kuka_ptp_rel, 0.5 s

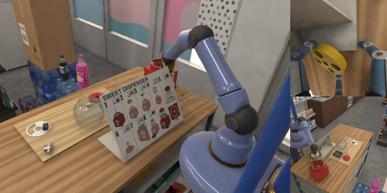R joints 13 46 -11 89 17 61 5, 504 -138 43, -18 19 -97, 77 -58 -26, 117, tips 0 -68 147, 55 32 147, -58 36 146. Torso joints 574. Base. Camera -107 692 766, 56 -61 -56, -71 -70 5

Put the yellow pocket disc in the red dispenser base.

GRIP(67.8)
SET_thumb({thumb_x 0.0, thumb_y 18.8, thumb_z 0.6})
SET_index({index_x -22.6, index_y -13.4, index_z -0.7})
SET_middle({middle_x 22.2, middle_y -16.1, middle_z -1.0})
